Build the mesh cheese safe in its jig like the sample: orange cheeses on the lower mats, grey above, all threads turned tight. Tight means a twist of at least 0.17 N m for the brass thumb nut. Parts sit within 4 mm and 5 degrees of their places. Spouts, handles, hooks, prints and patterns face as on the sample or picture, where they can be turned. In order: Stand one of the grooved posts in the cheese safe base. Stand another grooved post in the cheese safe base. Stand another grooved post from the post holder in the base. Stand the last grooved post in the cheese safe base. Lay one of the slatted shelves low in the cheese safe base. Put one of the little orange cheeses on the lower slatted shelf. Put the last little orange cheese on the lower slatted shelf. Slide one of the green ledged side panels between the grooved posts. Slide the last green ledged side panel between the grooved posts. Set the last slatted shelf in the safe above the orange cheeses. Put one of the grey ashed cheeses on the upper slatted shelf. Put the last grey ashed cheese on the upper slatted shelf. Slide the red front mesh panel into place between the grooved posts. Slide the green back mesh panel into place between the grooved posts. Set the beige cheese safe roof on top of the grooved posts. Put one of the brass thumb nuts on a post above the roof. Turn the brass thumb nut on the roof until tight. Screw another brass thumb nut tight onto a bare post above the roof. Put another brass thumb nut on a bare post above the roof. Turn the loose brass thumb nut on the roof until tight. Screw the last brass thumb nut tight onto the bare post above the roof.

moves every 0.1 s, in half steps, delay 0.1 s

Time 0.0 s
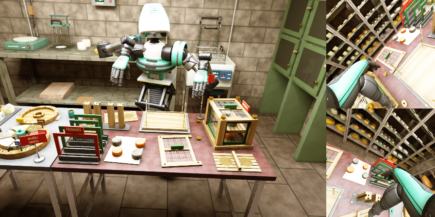C528 R448612541500600501469501405096t515488623i521606624m504606625r487607622l472604602e404591627 L555631554501600501530499595096t515512623i521394624m504394625r487393622l472396602e591642628

hold
R497500505
R490500510
R473498521
R458496534
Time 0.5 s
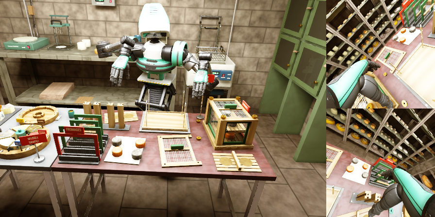C528 R446612543500600500469500405096t515488623i521606624m504606625r487607622l472604602e401591628 L555631553500600501530499595096t515512623i521394624m504394625r487393622l472396602e591642628

R442496548
R430496558
R422496563
R419496566
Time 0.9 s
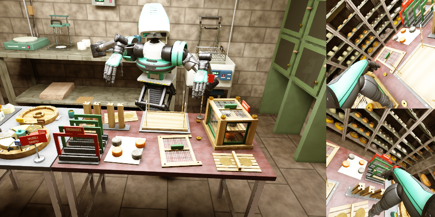C528 R433611554500600500469500405096t515488623i521606624m504606625r487607622l472604602e387593637 L555631553500600501530499595096t515512623i521394624m504394625r487393622l472396602e591642628

R419498568
R417496569
R419496568
R421496566
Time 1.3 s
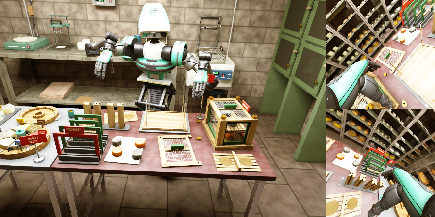C528 R416611567500600500469500405096t515488623i521606624m504606625r487607622l472604602e373595652 L555631553500600501530499595096t515512623i521394624m504394625r487393622l472396602e591642628

R428496560
R436496551502502500500
R452496538
R470498524
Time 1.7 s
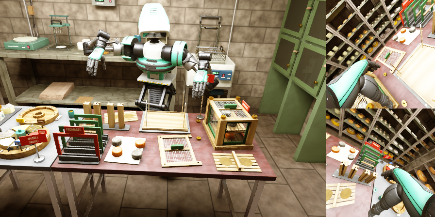C528 R402610579501600500468500405096t515488623i521606624m504606625r487607622l472604602e366597665 L555631554500600501530499595096t515512623i521394624m504394625r487393622l472396602e591642628

R486498513
R495500505
hold
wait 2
R500492502 L500492502
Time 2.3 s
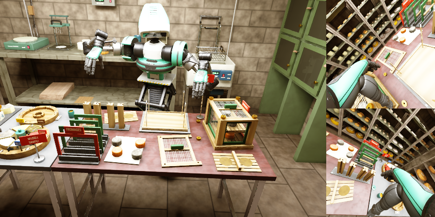C528 R401610580500600501468501405096t515488623i521606624m504606625r487607622l472604602e365597667 L555631553501600501530499595096t515512623i521394624m504394625r487393622l472396602e591642628

R500478502498500500500e504490499 L500478502e505478503
R500458502e506474501 L500460502498500500500e505456507
R503444504e509458502 L500444502e508440509
R503442504e508454500 L501444504e507440505
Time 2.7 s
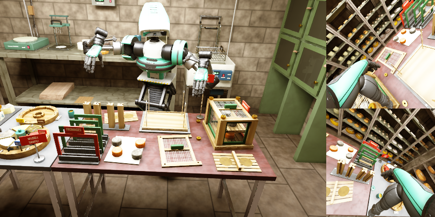C528 R401604580500600500468500405096t515488623i521606624m504606625r487607622l472604602e366592667 L555625553500600500530500595096t515512623i521394624m504394625r487393622l472396602e592635628

R500452502e509456502 L500452502e505446505
R498456498e507456503 L500454498e503448506
R499460496e507456505 L500458498e503448507
R500458498e507456503 L500458500e503448507
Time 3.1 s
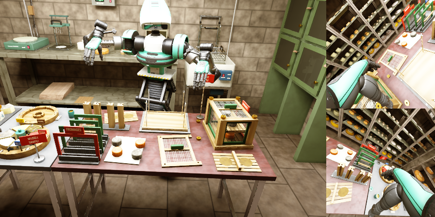C528 R401594580500600500468500405096t515488623i521606624m504606625r487607622l472604602e368583667 L555615554500600500530500595096t515512623i521394624m504394625r487393622l472396602e593623629

R500464500e505458505 L500464500e504452509
R500474500e503464507 L500474500502500500500e502458512
R500492498 L500490498e501476508
hold
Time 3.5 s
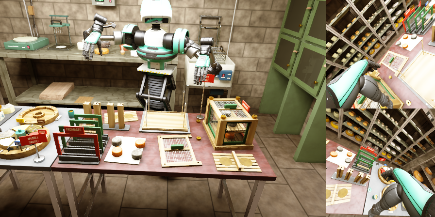C528 R401587580500600500468500405096t515488623i521606624m504606625r487607622l472604602e369576668 L555608554501600501530499595096t515512623i521394624m504394625r487393622l472396602e593615631

R500506498502500500500
hold
R500496500
L500498502
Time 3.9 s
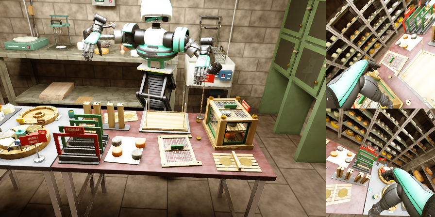C528 R401588579500600501468501405096t515488623i521606624m504606625r487607622l472604602e369577668 L555609553501600501530499595096t515512623i521394624m504394625r487393622l472396602e593615631

B501497500
B503489501
B507478502
B511467502
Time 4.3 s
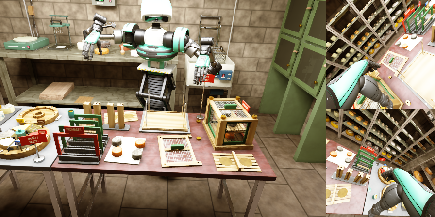C528 R399587579500600501469500405096t515488623i521606624m504606625r487607622l472604602e364577668 L553609554500600501530499595096t515512623i521394624m504394625r487393622l472396602e589616631

B515457503
B518448503
B520441504
B522436504
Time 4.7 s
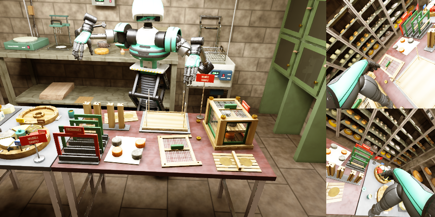C528 R378588578500600501469501405096t515488623i521606624m504606625r487607622l472604602e344577666 L531609554500600501529499596096t515512623i521394624m504394625r487393622l472396602e569616632

B523433505
B523432505
B522433505
B522437504
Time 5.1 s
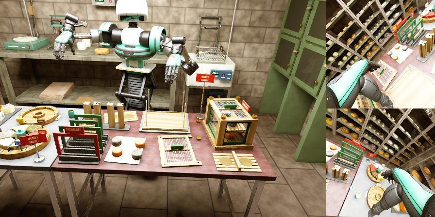C528 R350588576500600501471501404096t515488623i521606624m504606625r487607622l472604602e315577664 L504609554501600501528499596096t515512623i521394624m504394625r487393622l472396602e541616632

B520442504
B518449504
B514457503
B511467502
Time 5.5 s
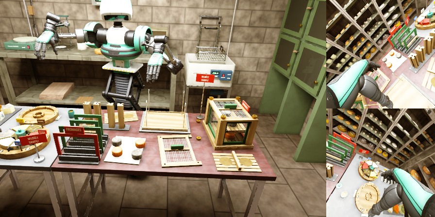C528 R330588574501600501472501404096t515488623i521606624m504606625r487607622l472604602e293577661 L484608553501600501527499596096t515512623i521394624m504394625r487393622l472396602e519615632

B507478501
B504489501
hold
hold
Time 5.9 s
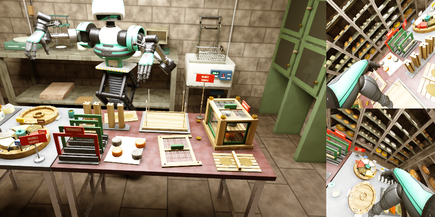C528 R322588574501600501472501404096t515488623i521606624m504606625r487607622l472604602e287577661 L476608553501600501527499596096t515512623i521394624m504394625r487393622l472396602e513615632

hold
hold
hold
hold
